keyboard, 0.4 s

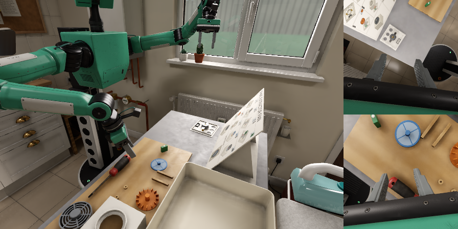R -145 430 514, 34 93 13, 35 0 -94, 50. L 178 92 931, -6 93 -37, -99 -1 14, 56. Base. Camera 525, 1 47 88, 100 -3 0

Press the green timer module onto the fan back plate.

R> d22 w18 e16
